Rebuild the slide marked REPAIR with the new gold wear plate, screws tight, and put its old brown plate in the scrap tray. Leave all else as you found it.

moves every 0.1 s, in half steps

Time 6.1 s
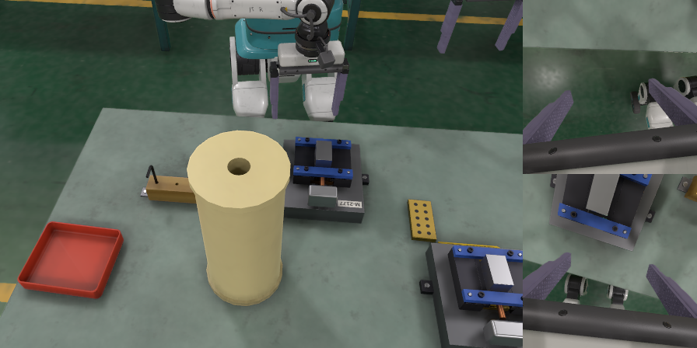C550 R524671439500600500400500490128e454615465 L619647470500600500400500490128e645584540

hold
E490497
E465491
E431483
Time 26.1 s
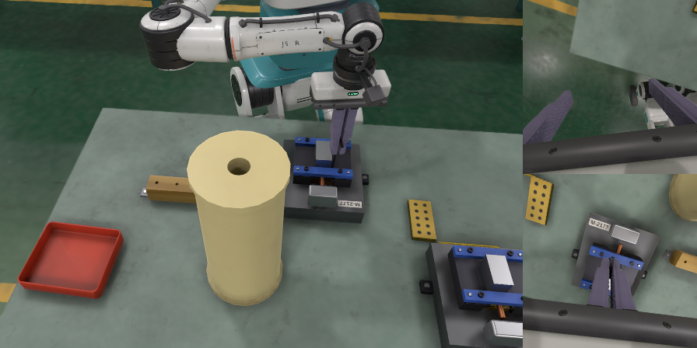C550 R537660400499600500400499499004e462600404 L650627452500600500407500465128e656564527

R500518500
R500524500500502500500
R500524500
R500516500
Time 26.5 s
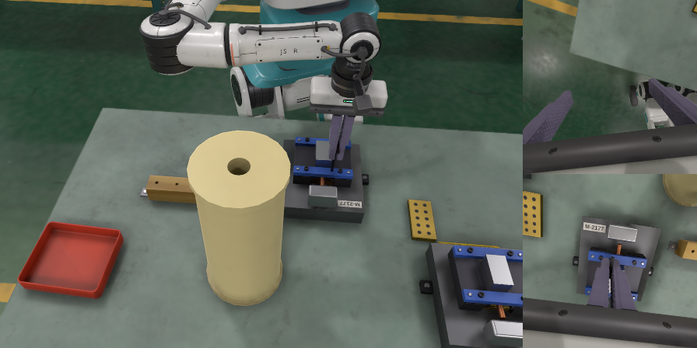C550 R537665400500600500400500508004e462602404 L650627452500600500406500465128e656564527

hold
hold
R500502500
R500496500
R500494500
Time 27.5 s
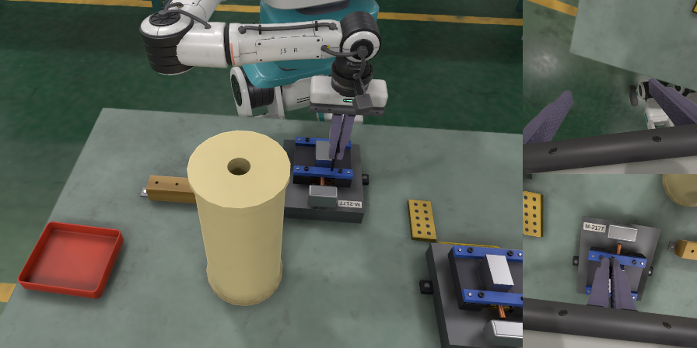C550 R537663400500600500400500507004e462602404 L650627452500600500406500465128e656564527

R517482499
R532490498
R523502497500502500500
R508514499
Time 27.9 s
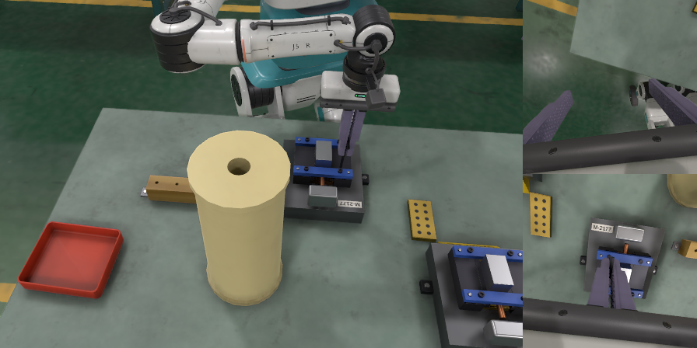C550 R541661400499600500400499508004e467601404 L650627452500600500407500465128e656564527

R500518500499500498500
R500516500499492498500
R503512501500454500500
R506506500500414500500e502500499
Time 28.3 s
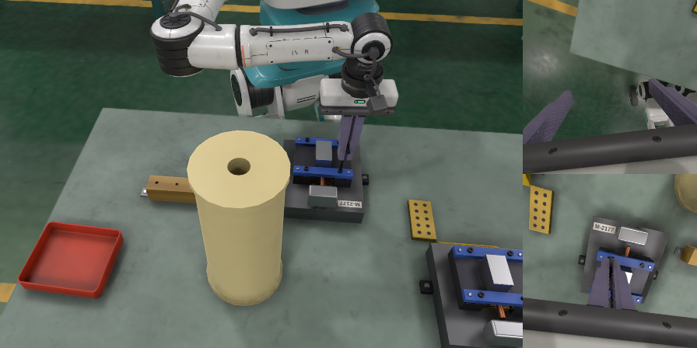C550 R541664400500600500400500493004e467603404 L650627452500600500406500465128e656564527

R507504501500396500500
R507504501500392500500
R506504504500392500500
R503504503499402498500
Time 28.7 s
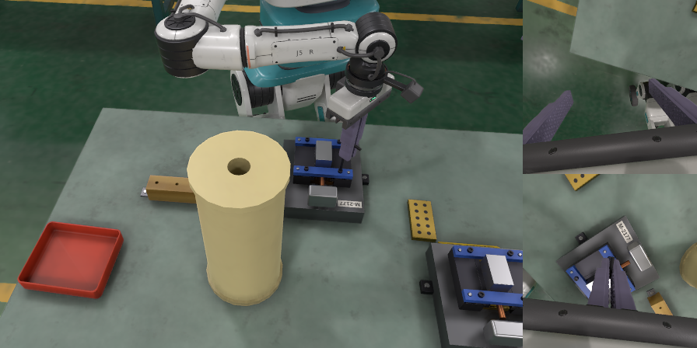C550 R543664400499600500429500430004e468603403 L650627452500600500406500465128e657563527

R503502501499446498500
R502502499499490498500e498494501
R501502497500504500500
hold
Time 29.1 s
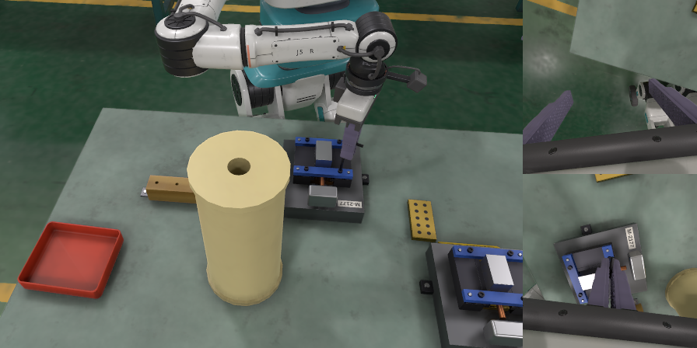C550 R543664401500600501455500411004e468602403 L650627452500600500407500465128e657563527

hold
hold
R500494500
R500488500
R500478500
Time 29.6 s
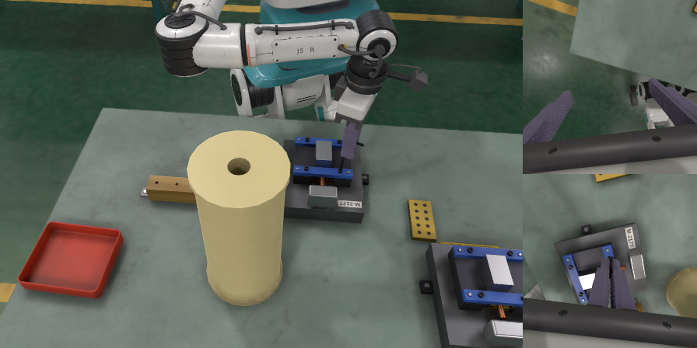C550 R543663401500600500455500411004e468602403 L650627452500600500406500465128e656563527

R501474502500506500500
R500478515500530500500
R500484532500556500500
R500492548500576500500
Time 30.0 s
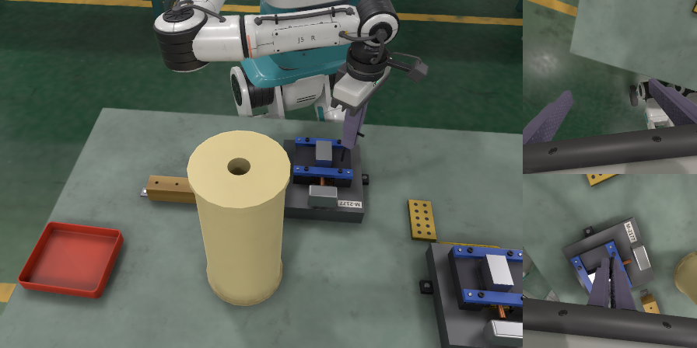C550 R543658404500600500436500423004e468600403 L650627452500600500406500465128e656563527

R500498558500588500500e503486501
R499502561500592500500
R500506558502590499500
R500510548502576499500
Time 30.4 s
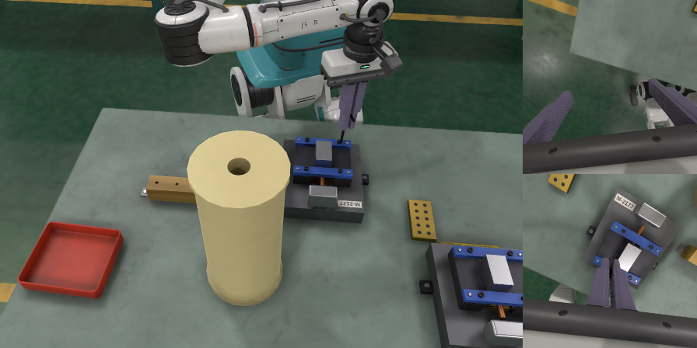C550 R543658417500600499402500481004e469598404 L650627452500600500406500465128e656564527

R500514532503558501500
R501518517502532499500
R500520504
R499520498
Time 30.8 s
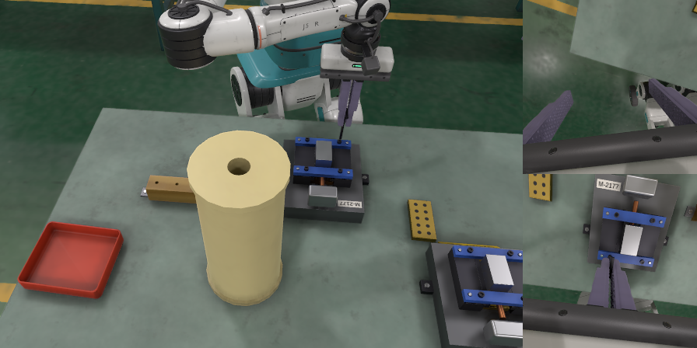C550 R543662422500600500400500508004e470599403 L650627452500600500406500465128e656564527

R500518500500492500500
R503510501500454500500
R506504500500414500500
R507504501500396500500e508504499
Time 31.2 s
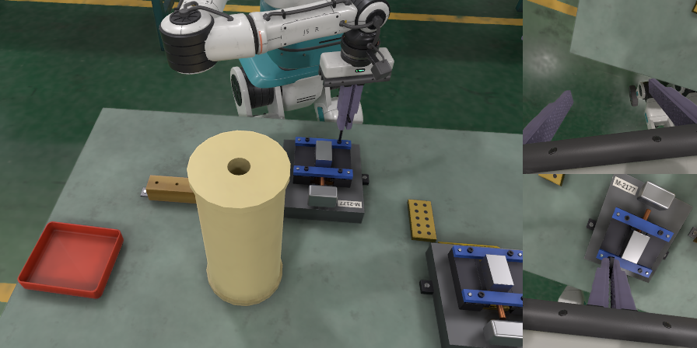C550 R543664422500600500401500484004e471601403 L650627452500600500406500465128e656564527

R508504503500392500500
R506504504500390500500
R504504505500400500500
R503504501499444498500
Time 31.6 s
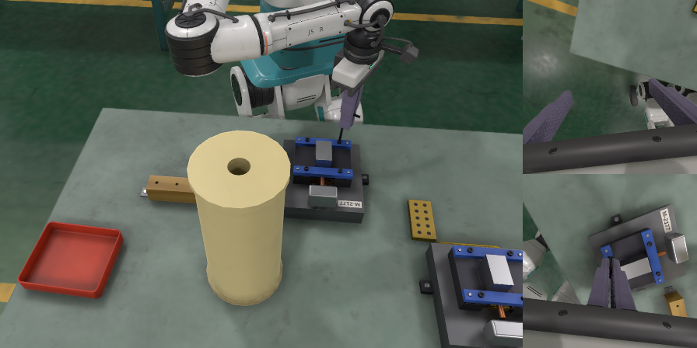C550 R545664423499600500444500417004e473602403 L650627452500600500406500465128e657563527

R502502499499490498500
hold
R502502499500502500500
hold
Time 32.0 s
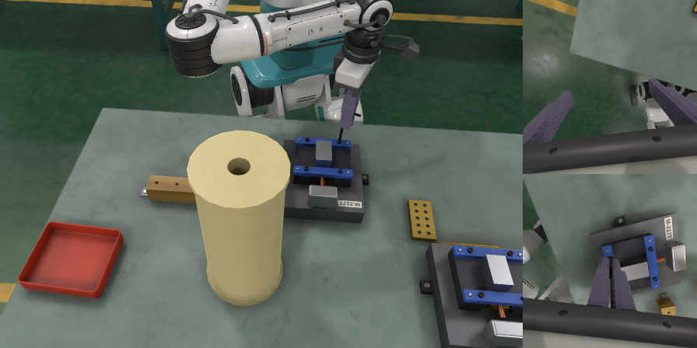C550 R545664423500600500455500411004e473602403 L650627452500600500406500465128e657563527

hold
R500494500
R500488500e494486500
R502478499
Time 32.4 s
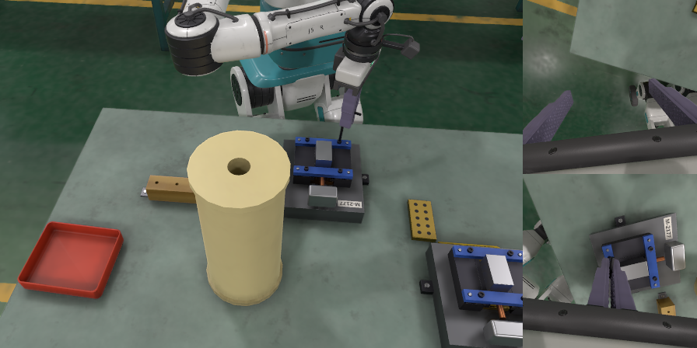C550 R545663423500600500455500411004e472601403 L650627452500600500407500465128e656563527

R497474499500504500500
R485478500500528500500
R470486500500556500500
R455492501500576500500
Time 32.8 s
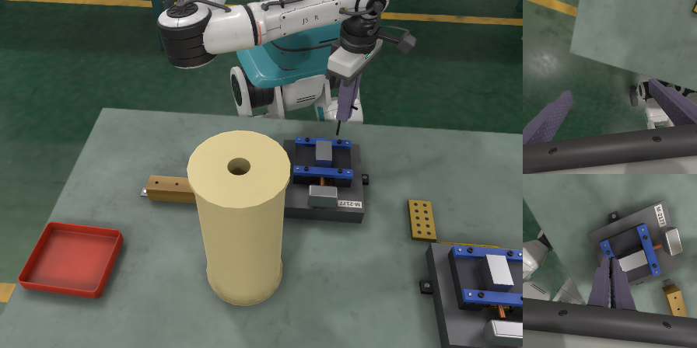C550 R541658423500600500436500423004e469598404 L650627452500600500406500465128e656564527

R446498500501588502500
R442502502501592502500
R444506501500590500500e441496515
R457510500500576500500e450494514
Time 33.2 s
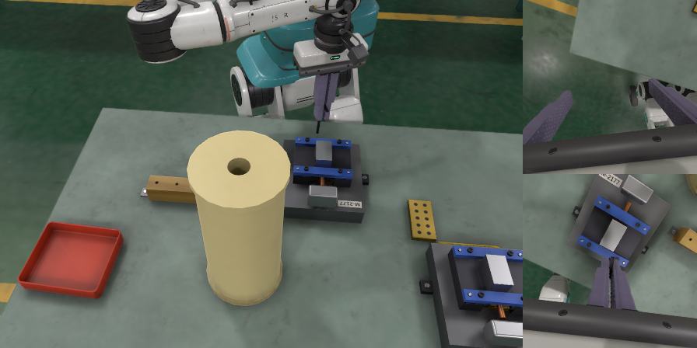C550 R529658423500600499402500481004e456597406 L650627452500600500406500465128e656564527

R470514501503556501500
R486516502501530502500
R496520500500510500500
R500520500
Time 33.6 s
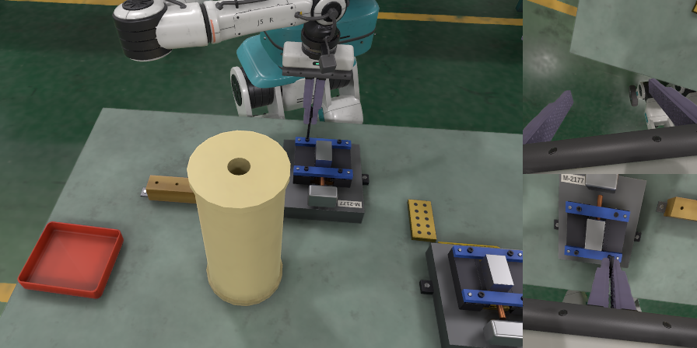C550 R525662423500600500400500508004e452598408 L650627452500600500406500465128e656564527

R500516500500492500500
R504510500500454500500
R506508500500412500500
R507510501500394500500
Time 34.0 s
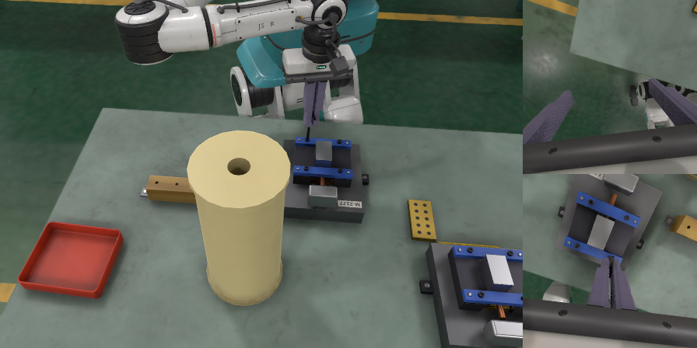C550 R526663423500600500403500474004e452600407 L650627452500600500406500465128e656564527

R505510502500392500500e507508497
R506510504499392498500e504506498
R504510505499400498500e502508499
R503508503500442500500e499504498
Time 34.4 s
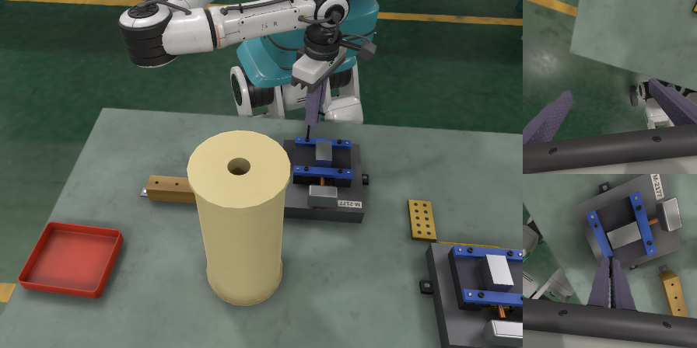C550 R527663424500600500450500413004e454601407 L650627452500600500406500465128e657563527

R502506499500488500500
hold
hold
hold
R500504500
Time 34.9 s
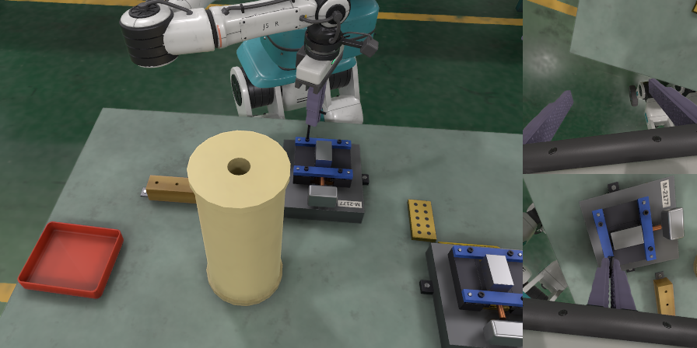C550 R527663424499600500455500411004e454600407 L650627452500600500406500465128e656564527

R500500500
R500494500
R500488500
R502486499
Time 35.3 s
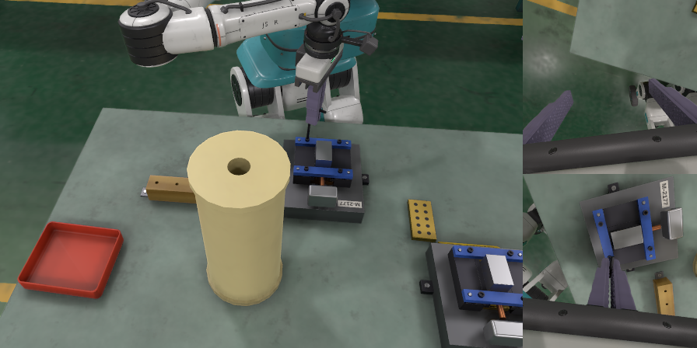C550 R527662424500600500455500411004e454600407 L650627452500600500406500465128e656564527

R504488498500508500500
R516492496500544500500
R527496493500582500500
R519500494500598500500
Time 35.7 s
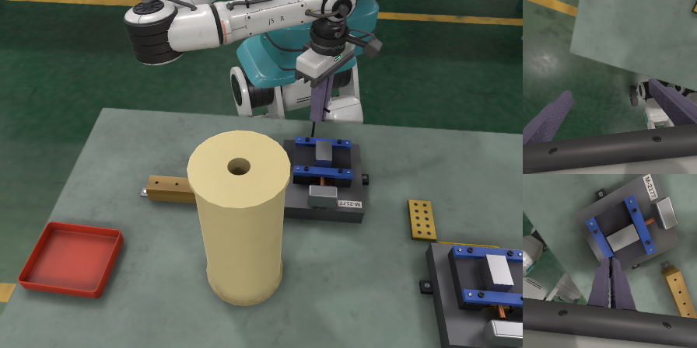C550 R530660423500600500428500430004e457598406 L650627452500600500406500465128e656564527

R502500495499602498500
R494500496499602498500e489486505
R493502499502594499500
R496510502500558500500
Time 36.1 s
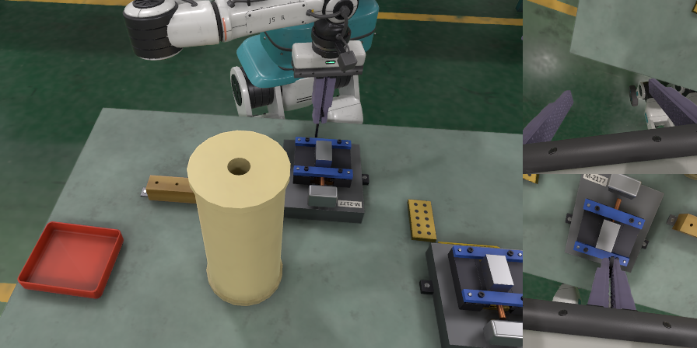C550 R530660423500600500400500491004e456596406 L650627452500600500406500465128e656563527

R498518501500520500500
R500524500
R500524500
R500514500
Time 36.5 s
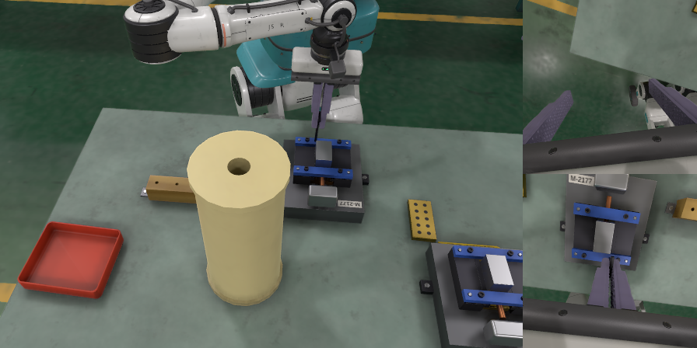C550 R529664423500600500400500508004e456598406 L650627452500600500406500465128e656563527

R500514500
hold
hold
R500504500
R500496500
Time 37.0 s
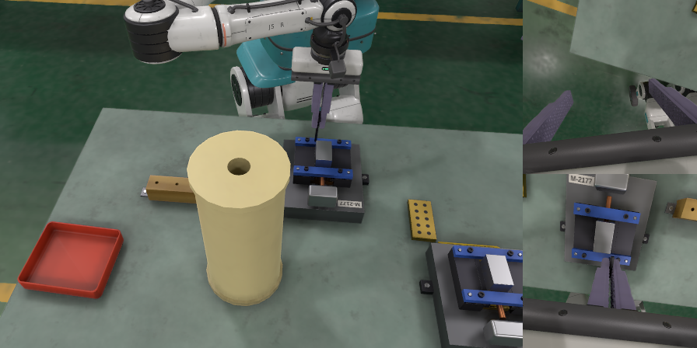C550 R529664423500600500400500508004e456598406 L650627452500600500406500465128e656564527

R500494500
hold
hold
hold
R500494500
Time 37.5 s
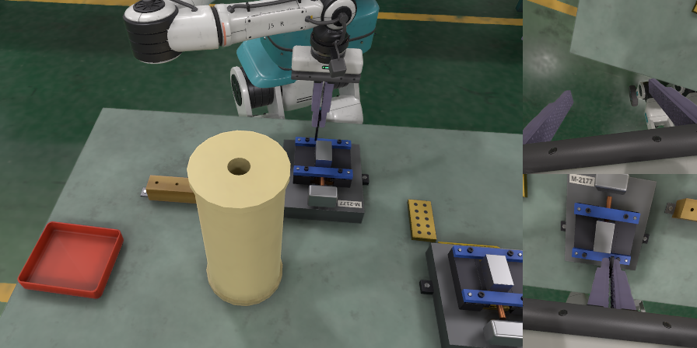C550 R529663423500600500400500508004e456598406 L650627452500600500406500465128e656563527

R500486500
R500478500
R497474499
R478466494
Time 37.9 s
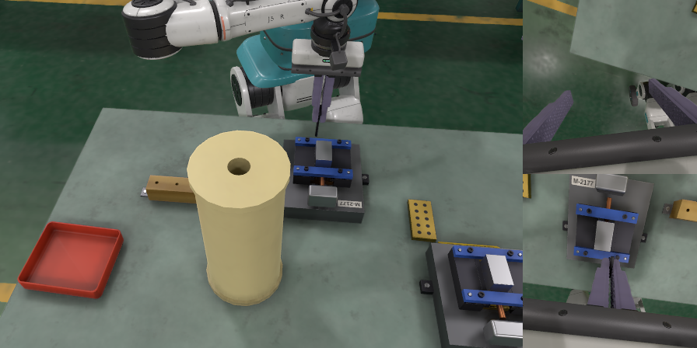C550 R529660423500600500400500508004e456596406 L650627452500600500406500465128e656563527

R452460487
R425472481
R407488473
R400498472501502502500
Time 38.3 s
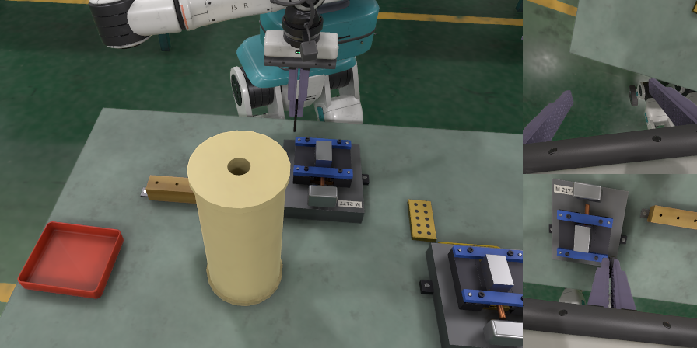C550 R514653418501600500400501508004e439596414 L650627452500600500406500465128e656564527

R398502473
R401506474
R400508472
R400510472
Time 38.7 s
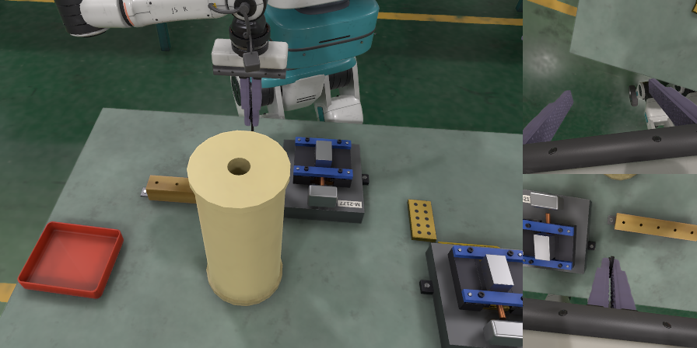C550 R491654412500600500400500508004e419600430 L650627452500600500406500465128e656564527

R400512472
R400512472
R401514474
R401516474
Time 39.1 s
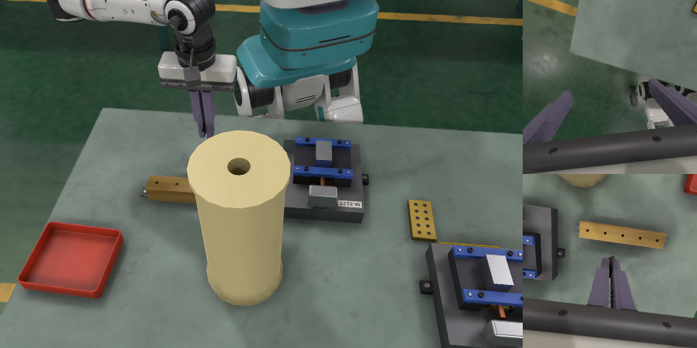C550 R469657406500600500400500509004e408603447 L650627452500600500406500465128e656564527

R402518473
R402526473
R407532473e487510547 Le500500500
R432538481
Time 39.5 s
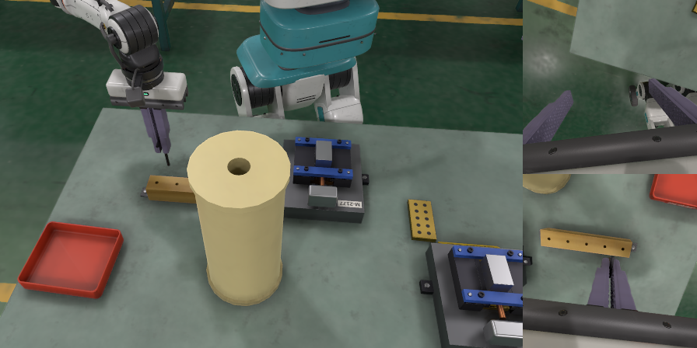C550 R447662400500600501400500509004e403605460 L650627452500600500406500465128e656564527

R460542486
R481540495
R495530498
R500522500
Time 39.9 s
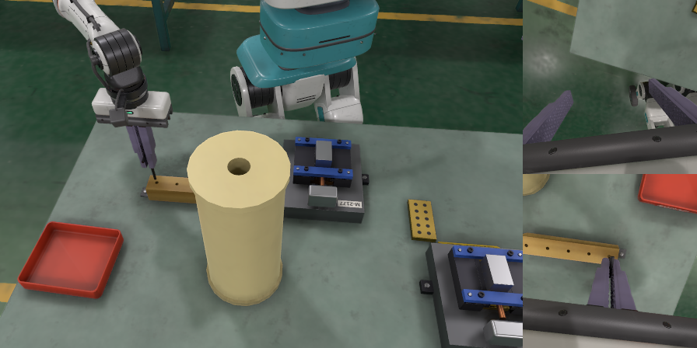C550 R441671398500600500400500509004e402605462 L650627452500600500406500465128e657564527

R503516501
R503514501
R500512500
R500508500
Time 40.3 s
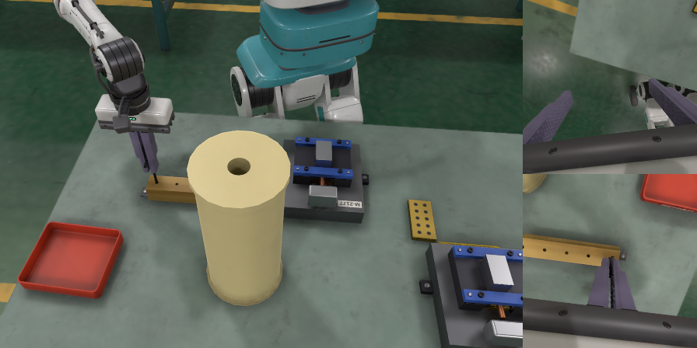C550 R442674399500600500400500508004e402605462 L650627452500600500406500465128e656564527

R500502500500502500500
R500500500
hold
R500502500
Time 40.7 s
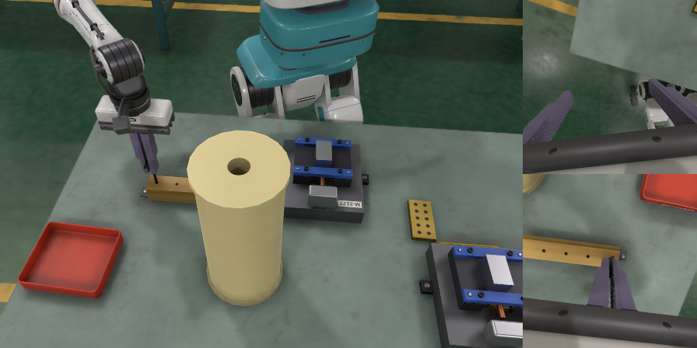C550 R442675399500600500400500509004e402605462 L650627452500600500406500465128e656564527

R500516500
R500528500
R500528500
R500520500
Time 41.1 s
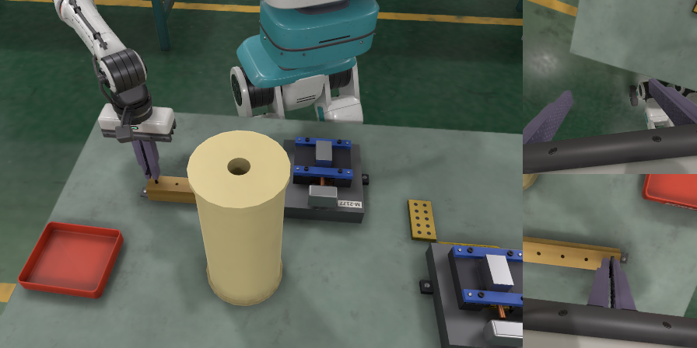C550 R442680399500600500400500509004e402605462 L650627452500600500406500465128e656564527

R500510500
hold
hold
R500500500500500500518
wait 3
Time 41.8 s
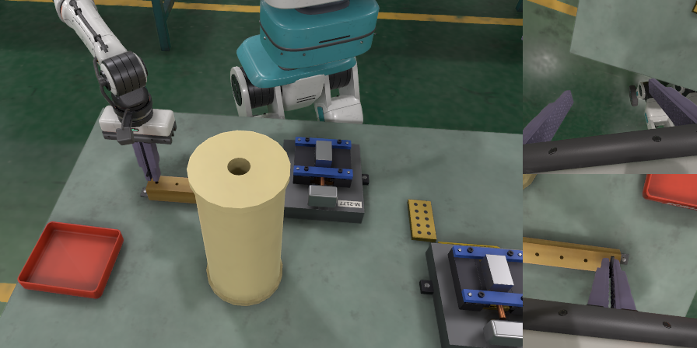C550 R442681399500600500400500509012e402605462 L650627452500600500406500465128e656564527

hold
hold
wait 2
R500482500
R500460500
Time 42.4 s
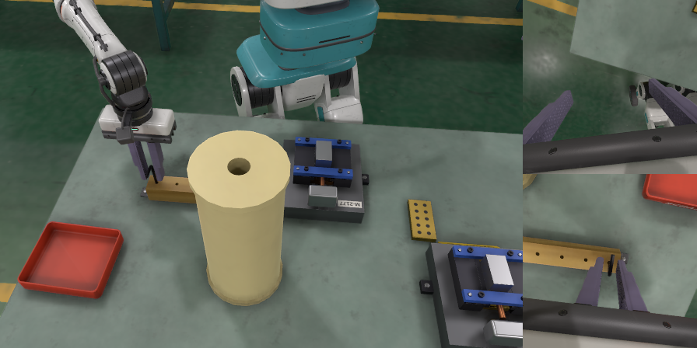C550 R441679399500600500400500509022e402605462 L650627452500600500406500465128e656564527

R500446500
R507442501500496500493
R532442509500478500500
R560450519500460500500
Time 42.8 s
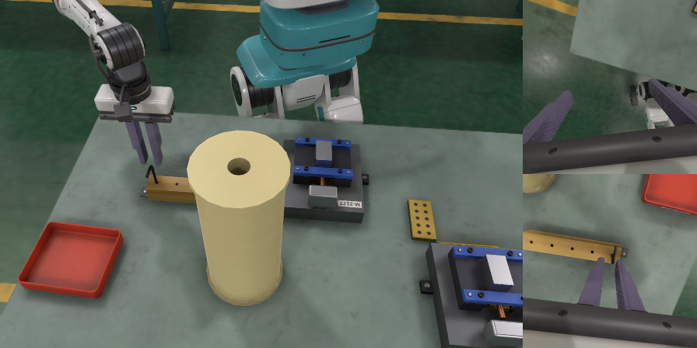C550 R445667399500600500400500502015e403605462 L650627452500600500406500465128e656564527

R584466526500450500500
R599484531502446499500
R605494535502446499500
R605498535502446499500
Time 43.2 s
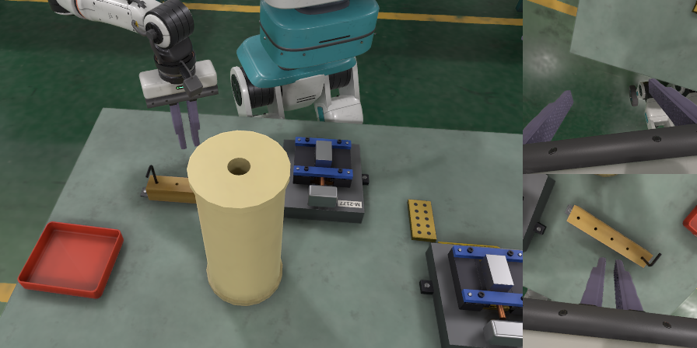C550 R465662406499600500407499462015e406604451 L650627452500600500406500465128e656564527

R604500533502446499500
R606504532499446498500e547488418 Le500500500
R606506532499448498500
R604504533502448499500
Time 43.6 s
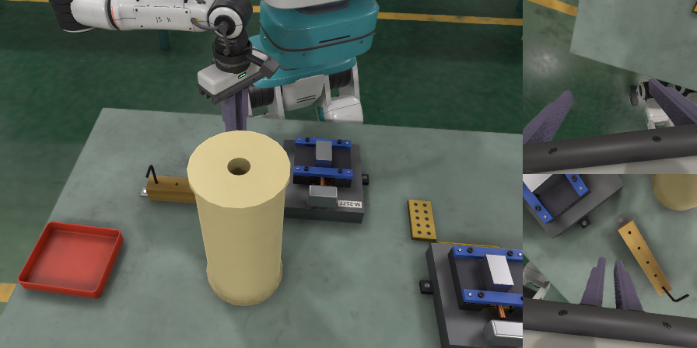C550 R489662413499600499431499428015e417602432 L650627452500600500406500465128e656563527

R605508535502446499500
R604512533501446497500
R602516534501446497500e597494430
R599522531499448498500
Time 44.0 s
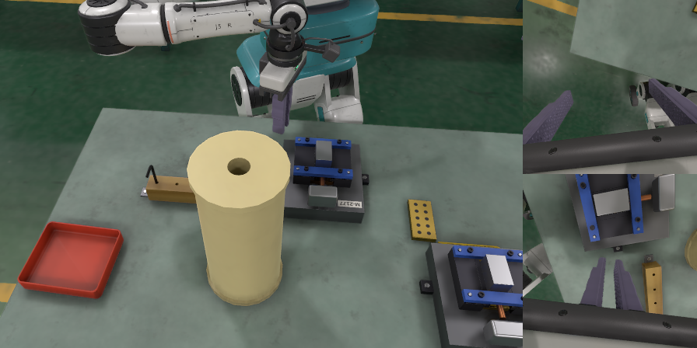C550 R512665421499600500466500406015e438601414 L650627452500600500406500465128e656563527

R576534523499456498500
R550542516501466497500
R523542508501480497500
R505538502
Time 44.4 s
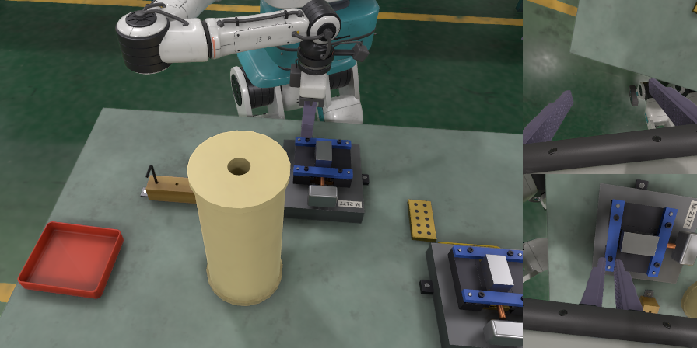C550 R524673425500600500492500400015e451604407 L650627452500600500406500465128e656563527

R499532498
R499524498
R500512500
hold
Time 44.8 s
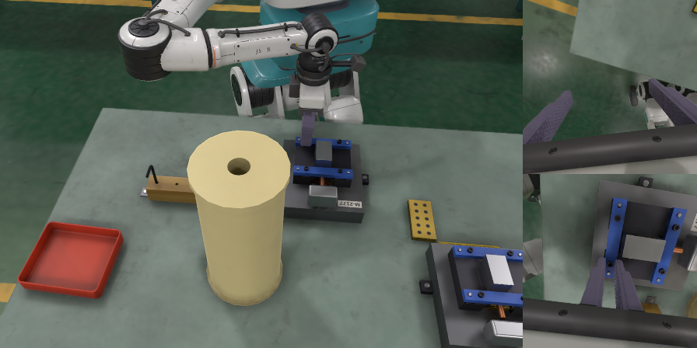C550 R524678425500600500492500400015e451607408 L650627452500600500406500465128e656563527

hold
R486500486
R476500478
R486500508
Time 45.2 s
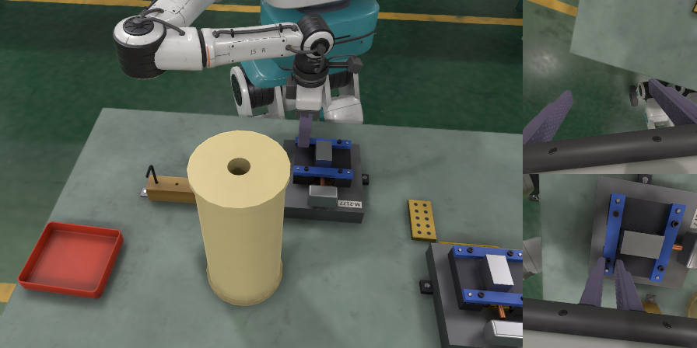C550 R523678424501600501493501400017e448607409 L650627452500600500407500465128e657563527

R507500532
R530500531e547494483
R540500514
R526500489
